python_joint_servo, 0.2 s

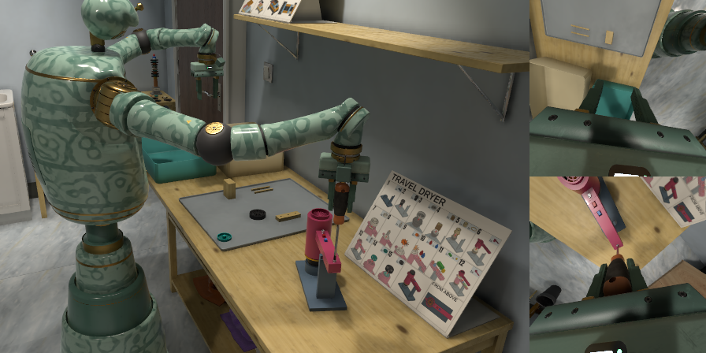R joints 75 65 -51 55 117 -129 -21, 461 -614 310, 0 0 -100, 80 -60 0, 33. L joints 111 47 -94 104 144 -118 8, 445 224 391, 0 -1 -100, -100 -1 0, 50. Torso joints 414. Base. Camera -167 -1437 792, 43 82 -38, 89 -45 3
right.servo_j([1.308, 1.132, -0.884, 0.959, 2.043, -2.260, -0.372])
right.gripper.move(0.033)
left.servo_j([1.940, 0.826, -1.632, 1.823, 2.506, -2.053, 0.131])
left.gripper.move(0.050)
torso.move(0.414)
base.move(0.000, 0.000, 0.000)

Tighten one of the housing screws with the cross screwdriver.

right.servo_j([1.341, 1.133, -0.944, 0.937, 2.046, -2.224, 0.137])
right.gripper.move(0.023)
left.servo_j([1.941, 0.824, -1.632, 1.821, 2.507, -2.053, 0.132])
